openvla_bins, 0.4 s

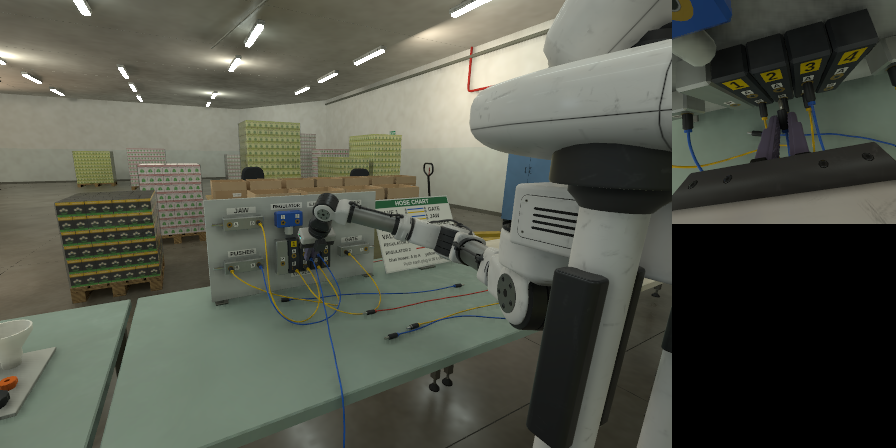R -87 107 1055, -26 69 67, 89 -9 44, 13. Base. Camera 475, 1 -98 -21

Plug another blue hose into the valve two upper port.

128 128 128 128 128 128 1 128 128 128
